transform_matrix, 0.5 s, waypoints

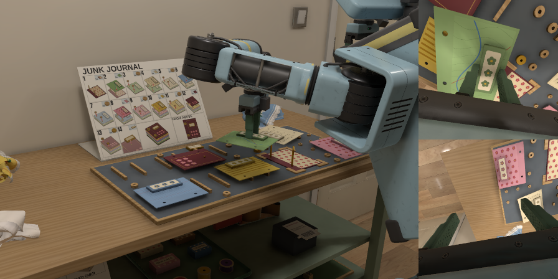R 431 -250 291, 0 0 -100, 0 100 0, 110. L 478 160 101, 0 0 -100, 41 -91 0, 33. Base. Camera -486 1040 514, 76 -57 -32, -59 -81 3
right matrix: -1.000 0.000 0.000 0.431 0.000 1.000 0.000 -0.250 0.000 0.000 -1.000 0.291; gripper: 0.110
left matrix: 0.910 0.414 0.002 0.478 0.414 -0.910 0.001 0.160 0.002 0.000 -1.000 0.101; gripper: 0.033
base: 0.000 0.000 0.000

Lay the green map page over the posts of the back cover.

right matrix: -1.000 0.000 -0.001 0.431 0.000 1.000 0.000 -0.250 0.001 0.000 -1.000 0.290
left matrix: 1.000 0.008 0.002 0.413 0.008 -1.000 -0.009 0.022 0.002 0.009 -1.000 0.105; gripper: 0.028
